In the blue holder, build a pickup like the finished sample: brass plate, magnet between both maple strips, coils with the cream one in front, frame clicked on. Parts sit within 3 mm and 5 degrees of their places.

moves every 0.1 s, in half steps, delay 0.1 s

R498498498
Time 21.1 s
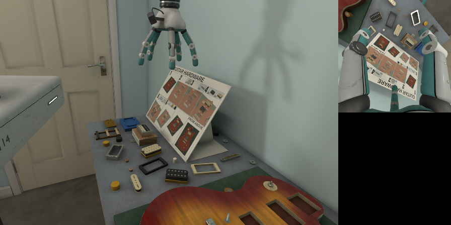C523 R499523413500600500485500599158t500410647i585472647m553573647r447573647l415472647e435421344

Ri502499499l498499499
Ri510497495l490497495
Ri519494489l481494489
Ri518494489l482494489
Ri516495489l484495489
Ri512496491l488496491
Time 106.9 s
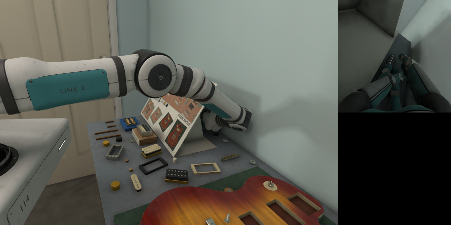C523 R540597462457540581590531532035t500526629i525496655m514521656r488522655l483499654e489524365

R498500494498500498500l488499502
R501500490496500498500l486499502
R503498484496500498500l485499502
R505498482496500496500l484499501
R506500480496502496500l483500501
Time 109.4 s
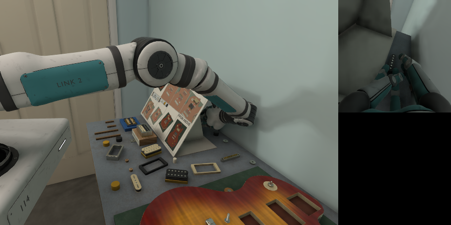C523 R542593456458545579582556512035t500526629i525496655m514521656r488522655l474499655e489517362

R493496507485516531500
R493496507487516531500
R493498509487514531500
R493500511488514529500
R491504511488512525500
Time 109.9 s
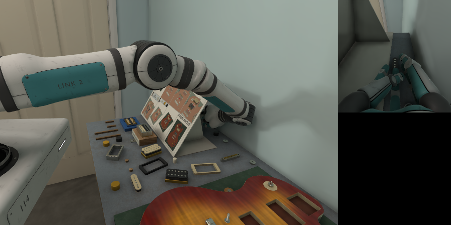C523 R540592459456543579562578493035t500526629i525496655m514521656r488522655l474498655e489519363

R491506507493506515500
R496506502498502506500
R498506498
R498504498
R498506498
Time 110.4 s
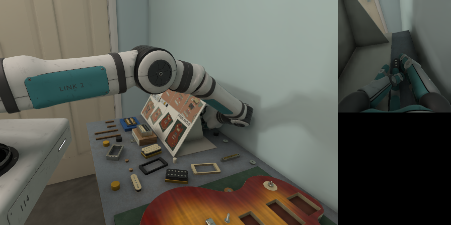C523 R539595461456542579554583486035t500526629i525496655m514521656r488522655l474498655e489521364

R498504498
hold
Rr500500501
hold
Rr499502501
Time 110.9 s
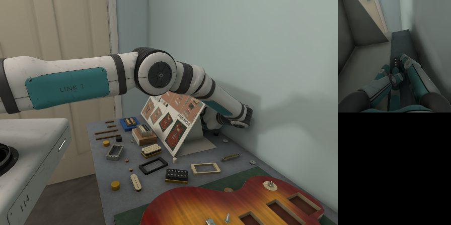C523 R539596461456542579554583486034t500526629i525496655m514521656r488521655l474498655e489522364

Rr497504501
Rr499502500
Rr499503500
R498500496
R498500496r498504500
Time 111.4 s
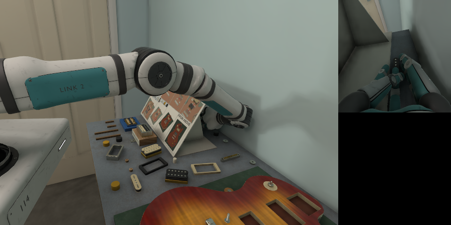C523 R539596461456542579554583486033t500526630i525496655m514521656r489520655l474498655e489522364

R501500492
R503498488r497505500
R503498486r497506500
R503498488r497507500
R501498492498500500500r497508500
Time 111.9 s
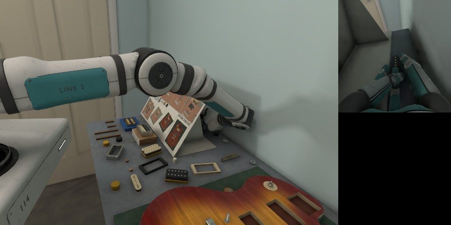C523 R540596459456542579554583486033t500526630i525496655m514521656r489518655l474498655e489523364

R500498494
hold
R498498496r497508499
Rr495510501
Rr493512502
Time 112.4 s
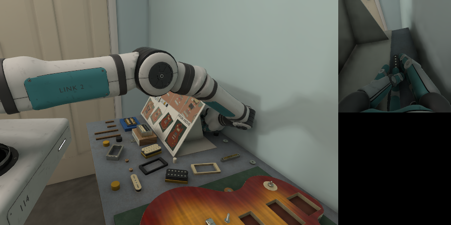C523 R541596458456543579554583486033t500526629i525496655m514521656r490520652l474498655e489522363

Rr492513503
Rr496508503
R498500498500500498500r496507503
R498496498502498496500
R498490498505496492500r496507503
R498486498507494485500
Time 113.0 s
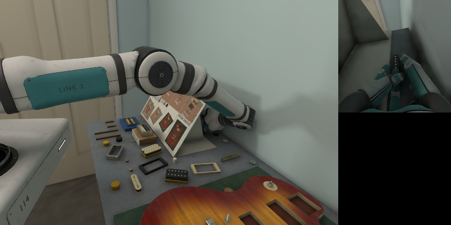C523 R541595458456543579555582486035t500526629i525496655m514521656r488521653l474498655e489522363

R496486498512490477500r497505502
R496488500514486473500
R496494502514484473500r502497500
R494496502514484473500r503495500
R494498502516484473500
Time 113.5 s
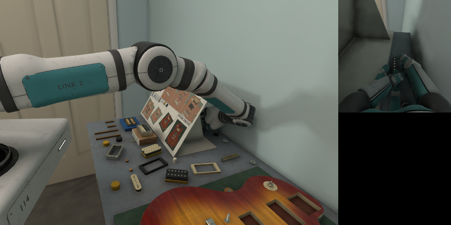C523 R541593458456543579571570501039t500526629i525496655m514521656r485527656l474498655e489519363

R496498502516484471500
R494502504516486473500r501498499
R494502505516486475500
R494504505514486477500
R496506504507492485500
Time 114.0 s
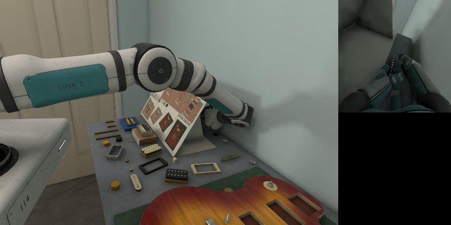C523 R539594460456542579585549521035t500526629i525496655m514521656r488522655l474498655e489520364

R496506500502498494500
R496506498
R498504498
R498504498
R498504498
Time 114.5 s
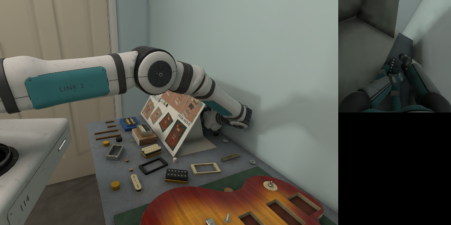C523 R539596460456543579587542526035t500526629i525496655m514521656r488522655l474498655e489522364

R498502496r500499500
R500500494
R501498492500500498500r498500501
R501498490r497500501
R501498488498500500500r496501501l499502500
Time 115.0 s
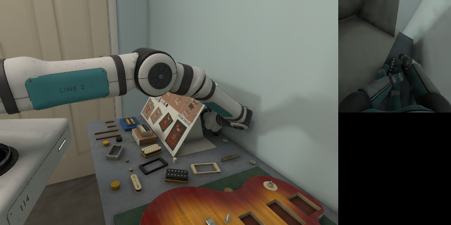C523 R539597460456543579587542526034t500526629i525496655m514521656r490521655l475497655e489523364

R501498488498500500500
R501498492r496501501
R500498494r495501501l499503499
Rr495501501
Rr494501501
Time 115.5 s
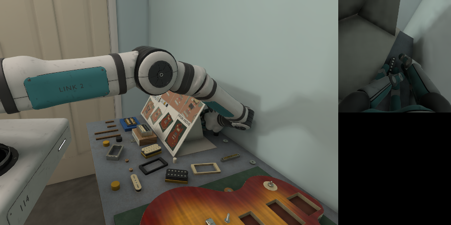C523 R540597458456544579587542525035t500526629i525496655m514521656r489522655l474497655e489522363

Rl500503500
Rr495500500l501504499
hold
Rr494502501l500503500
Rl501504500
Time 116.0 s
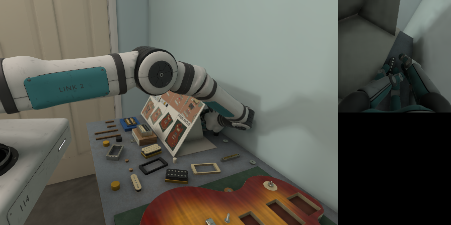C523 R540597458456544579587542525035t500526629i525496655m514521656r489522655l475498655e489522363

Rr494501501
Rr494501501l499504500
R498498496498500498500
R498498494496500498500r494500501l497503500
R501498488492500497500
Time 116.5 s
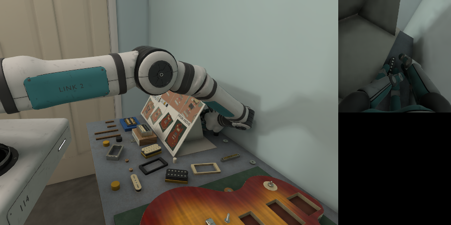C523 R540597458457544578587542525036t500526629i525496655m514521656r488523655l475498655e489521363

R503498482488500495500l497503500
R506498476485500493500l498504500
R506498470483500491500r495498500
R507496468485500491500l498504499
R507496466485500493500r496497500
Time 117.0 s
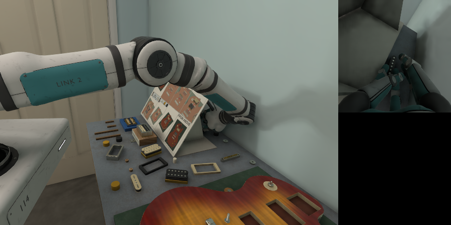C523 R542597453459554573589540521037t500526629i525496655m514521656r487524656l473498656e489516362

R507498466487498493500
R507498468489500493500
R507498468490502495500r497497500
R507498468492502497500r497496500l498505500
R509498469494502498500
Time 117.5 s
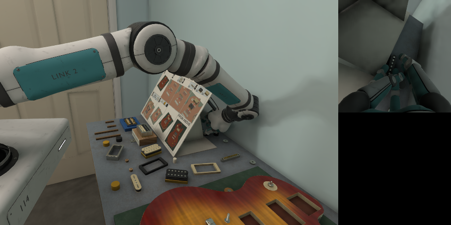C523 R544597445463565567592536516036t500526629i525496655m514521656r486523656l472497655e488509360

R510498471496504498500r497496499
R513498469496506498500r496497500l501505499
R513498469496506498500r497497499l502505499
R510498471496506498500l503505499
R510498473496508498500
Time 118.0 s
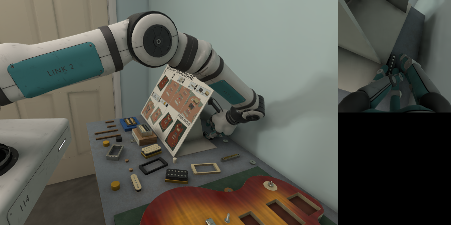C523 R548597437467568565593535511036t500526629i525496655m514521656r487522655l471498656e488505356

R510498475496508498500r498496500l504506499
R508498479496506498500r498496500l505506498
R505498486
R501498490498502500500r496497500l503505499
Rl504505498
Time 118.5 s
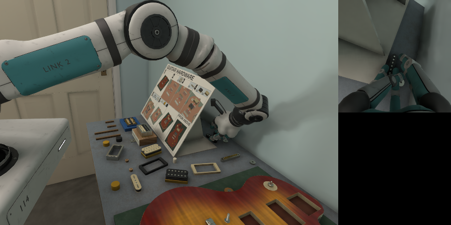C523 R551597431472571565594534504034t500526629i525496655m514521656r489521655l473498655e488501354

hold
hold
Rr494500501
R498500498
R500500496r493500501l500503500
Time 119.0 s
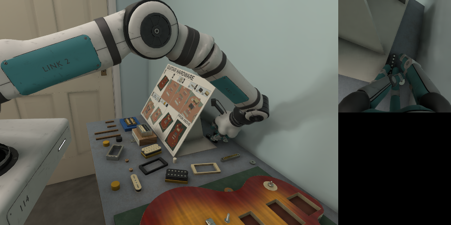C523 R551597431472571565594534503033t500526629i525496655m514521656r489520654l477500654e488501354

R503500492498502498500r493501501
R505500486496502498500l498502500
R510500481496504498500l497502500
R514500477494506498500r494502502l496501501
R514500475494508498500r493504502l496501501
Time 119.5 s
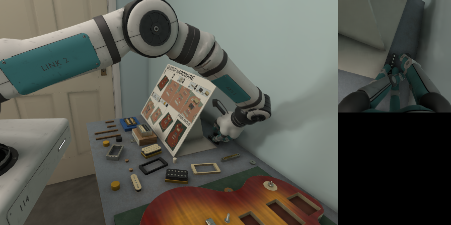C523 R553597428475573564595532500033t500526629i525496655m514521656r488519654l478500654e488500353

R514500473494508498500l495501501
R514502471492508497500r497500500
R514502471492508497500r495504501l495502501
R510500471490506497500l493503501
R508500471488506497500r494506501
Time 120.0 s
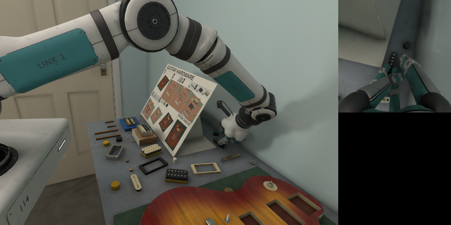C523 R557597421481577560595530492034t500526629i525496655m514521656r487519655l478497655e488497350

R506502470488506497500r495506501l493504500
R507502468490506497500
R506500470492504497500r495506500l491503501
R504500476494504498500r495506500l492503501
R501502482496502500500r495506500l491503502
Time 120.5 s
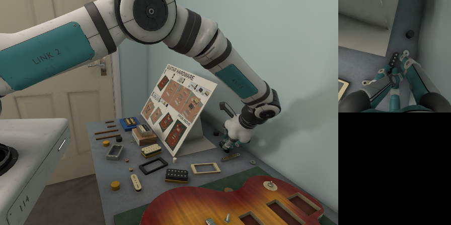C523 R560597414485583554595527484035t500526629i525496655m514521656r487521656l476499654e487494348

R499502488496502500500r495506500
R499502492r495507500
Rr495507499
Rl490502501
Rr498503498
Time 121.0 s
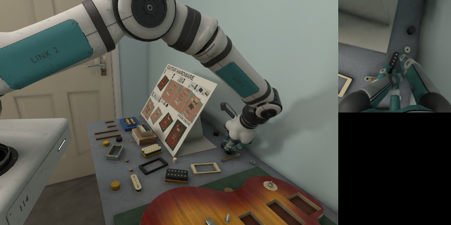C523 R560597412486584552595526482037t500526629i525496655m514521656r486524656l477499655e487492347

Rr500501500l489502501
Rr503497500l488501501
Rr503496500l487501501
R498498498500498500500r503496500l486501501
R498490498498496498500r503496500l486500501
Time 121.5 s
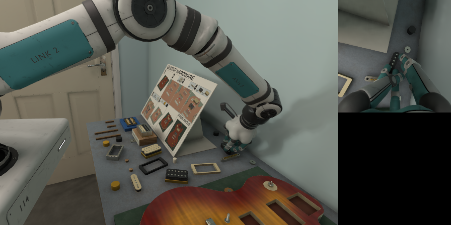C523 R560597412486584552595526483037t500526629i525496655m514521656r486524655l478500655e487492347

R500484496492492495500r501498500l486500501
R500482494487486493500l487498501
R501484490483480491500l493496501
R501490484479476488500l498495501
R500494480477476488500l500496500
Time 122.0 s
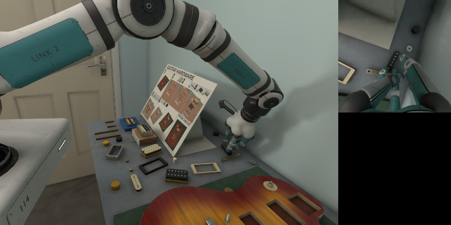C523 R561594410486590541598519492035t500526629i525496655m514521656r488522655l470501656e486492349

R498498476475476488500
R496498474475474488500
R494498471475474488500l497499500
R494500471477476490500l498499500
R494502473479480490500
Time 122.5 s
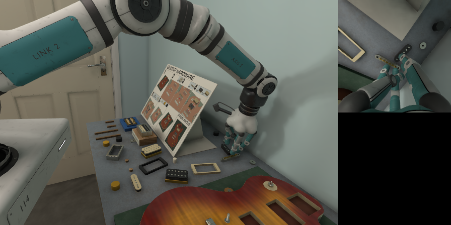C523 R561594403489598517599509512035t500526629i525496655m514521656r487522655l475499655e483490352

R496502478485484491500l496498501
R495498484490488495500
R497498490494494498500
hold
Rl496499501
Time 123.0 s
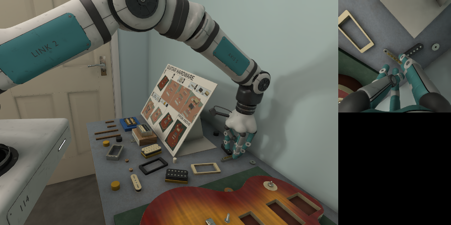C523 R560595398493600505597505522035t500526629i525496655m514521656r487522655l474498656e482489354

hold
hold
Rt500495505i506498501m502503501r498503501l494498501
Rt500470520i527491502m512516502r488516502l473489501
Rt500438526i559478494m525534498r473534499l443477491
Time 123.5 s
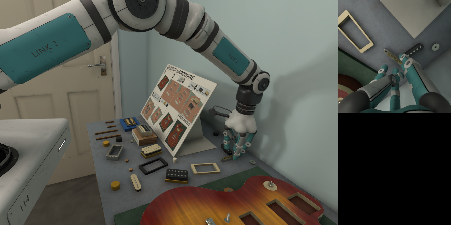C523 R560595398493600505597505522036t500523632i528495655m516523656r486523656l468496657e482489354

Rt500413517i573473480m530540494r468539494l429471477
Rt500414499i563476472m528538489r470537489l440476472
Rr481524491l461485475
Rt500471490l481493485
hold
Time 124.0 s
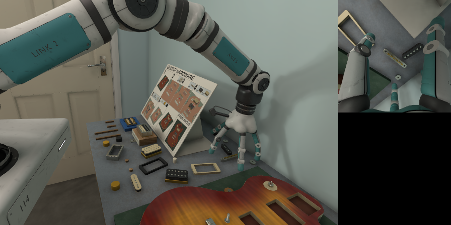C523 R560595398493600505597505522155t500416649i607465635m550570648r449570648l393466634e482489354

Rm502502499l496498496
Rt500505500m498497500r502498500
Rt500510500m496494500r504495499
Rt500512500m494492500r506493499
Rt500510500m494492500r506492500
Rt500507500m494492500r506492500
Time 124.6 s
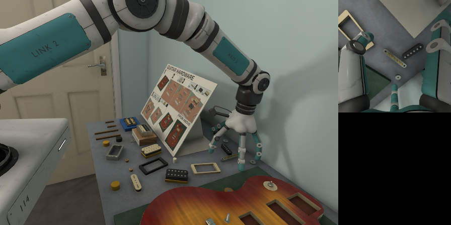C523 R560595398493600505597505522147t500420647i611464631m548566647r452567647l390464632e482489354

Rt500505500m494491500r506491500
Rt500504500m494491500r506491500
Rt500505500m494492500r506492500
Rt500506500m498497500r503496500
Rt500507500m498497500r502497500
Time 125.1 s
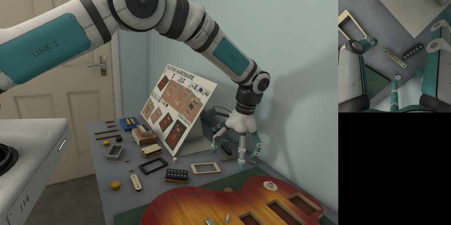C523 R560595398493600505597505522120t500430647i611464631m539554647r461554647l390464632e482489354

Rt500509501i501500499m493491500r507491500l499500499
Rt500497500i502499498m500499500r500499500l497499497
Rt500498500m500501500r499500500l497499497
Rt500499499m501502500r499501500
Rt500517498i500500499m490486498r510486498l499500499
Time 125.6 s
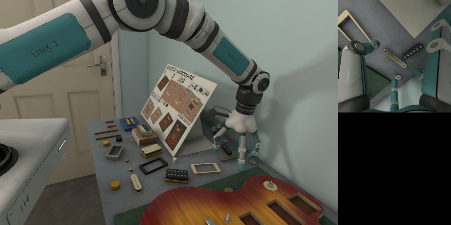C523 R560595398493600505597505522110t500434647i611464631m536549647r464550647l390464632e482489354

Rt500502500i501500499m500499500r501500500l498499498
Rt500501500m500499500r501500500
Rt500499500i503499497m501501500r499501500l497499497
Rt500506500m496495500r503495500
Rt500510500m494492500r506492500
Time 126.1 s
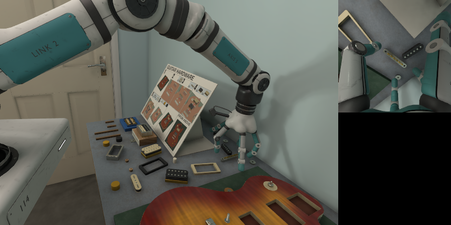C523 R560595398493600505597505522099t500441647i610464632m534546647r467546647l389464631e482489354

Rt500511500m493491500r507491500
Rt500511498m493491495r507490495
Rt500511494m493491491r507490491
Rt500511491m493491489r506491489
Rt500511489m494491490r506492490
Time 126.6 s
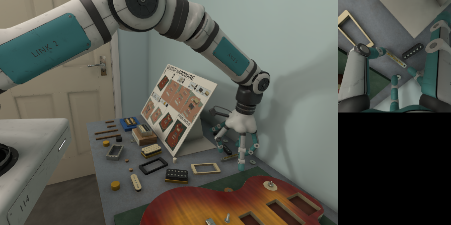C523 R560595398493600505597505522066t500457644i610464632m524533642r476532642l390464632e482489354

Rt500510491m494492494r506492494
Rt500509495m494491497r506492497
Rt500506498m496495499r504495499
Rt500505500m497496500r503496500
Rt500504500r502497500
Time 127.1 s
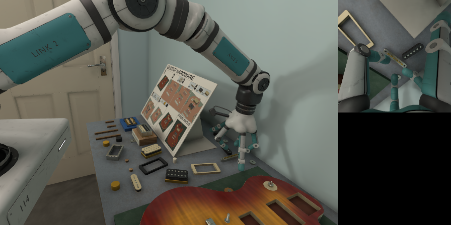C523 R560595398493600505597505522036t500472633i610464632m515520633r485521633l390464632e482489354

Rt500504500m499498500
Rt500500498i502499498m496494496r504494496l498499498
Rt500502500i504499496m499499500r500499500l497499497
hold
Rr499502502
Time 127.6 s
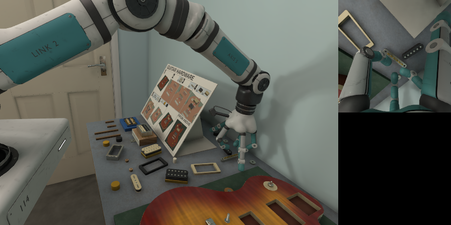C523 R560595398493600505597505522026t500476632i610464632m512516631r488516631l389464631e482489354

hold
Rm501501500
R498498500
R498500504
R499500510
R501502516498498500500
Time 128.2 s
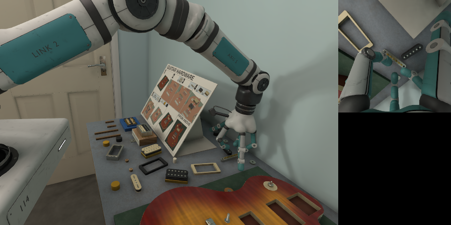C523 R560596399493600505597505522028t500478633i611464631m513518633r487518633l389464631e482489354

R500502522
R500502526
R498502528500500498500
R496500528
R496500528498498498500
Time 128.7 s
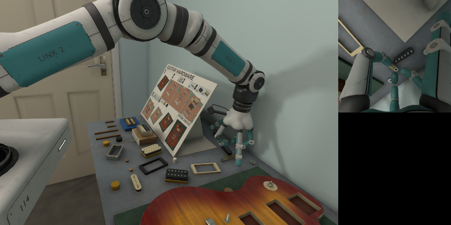C523 R560597406494600504597505523028t500478633i611464631m513518633r487518633l389464631e482493358

R494500524
R494500520
R495498512
R496498506
hold
